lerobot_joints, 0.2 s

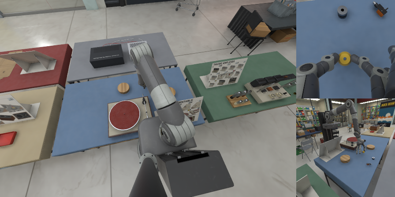R joints -17 67 -7 101 -150 19 -102, 679 56 68, 48 -14 -86, -22 -97 3, 25, tips 0 -27 176, 30 105 171, 0 21 178, -30 109 169. Torso joints 978. Base. Head -10 63. Camera 2 146 1027, 45 -8 -89, -17 -98 0
{"j1.pos": -16.9, "j2.pos": 66.8, "j3.pos": -6.7, "j4.pos": 101.0, "j5.pos": -150.3, "j6.pos": 19.0, "j7.pos": -102.4, "grip.pos": 16, "thumb_x.pos": 0.0, "thumb_y.pos": -27.1, "thumb_z.pos": 175.7, "index_x.pos": 30.3, "index_y.pos": 105.5, "index_z.pos": 170.9, "middle_x.pos": 0.0, "middle_y.pos": 21.2, "middle_z.pos": 177.9, "ring_x.pos": -30.3, "ring_y.pos": 109.3, "ring_z.pos": 169.1, "t1.pos": 978.3, "forward.pos": 0.0, "left.pos": 0.0, "turn_left.pos": 0.0, "pan.pos": -10.1, "tilt.pos": 63.0}

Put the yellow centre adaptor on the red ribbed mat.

{"j1.pos": -17.1, "j2.pos": 66.7, "j3.pos": -6.9, "j4.pos": 101.0, "j5.pos": -150.1, "j6.pos": 18.9, "j7.pos": -102.4, "grip.pos": 7, "thumb_x.pos": 0.0, "thumb_y.pos": -23.2, "thumb_z.pos": 174.7, "index_x.pos": 30.3, "index_y.pos": 99.5, "index_z.pos": 174.6, "middle_x.pos": 0.0, "middle_y.pos": 14.3, "middle_z.pos": 176.0, "ring_x.pos": -30.3, "ring_y.pos": 106.4, "ring_z.pos": 170.6, "t1.pos": 978.4, "forward.pos": 0.0, "left.pos": 0.0, "turn_left.pos": 0.0, "pan.pos": -10.1, "tilt.pos": 63.0}
